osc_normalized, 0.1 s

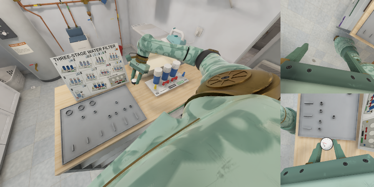R 425 -314 166, -1 42 -91, 100 4 1, 34. L 318 466 334, 0 0 -100, 0 -100 0, 110. Base. Head -43 52. Camera 99 -51 575, 44 -42 -79, -69 -73 0

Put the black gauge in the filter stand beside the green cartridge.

[-0.023, -0.118, 0.050, -0.004, 0.002, 0.108, 0.56, 0.000, 0.000, 0.000, 0.000, 0.000, 0.000, -1.00, 0.000, 0.000, 0.000, 0.000, 0.000]
